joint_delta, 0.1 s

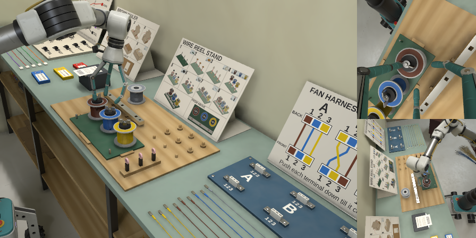R joints 121 19 -116 91 125 -84 46, 569 -58 99, -25 -7 -97, 93 25 -26, 79, tips 0 -44 200, 40 23 200, -40 23 199. Torso joints 269. Base. Camera 295 -1312 747, 37 78 -50, 91 -40 5

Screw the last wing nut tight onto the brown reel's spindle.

R529532498593463553530504t500494500i500500500m500501500 B500500500
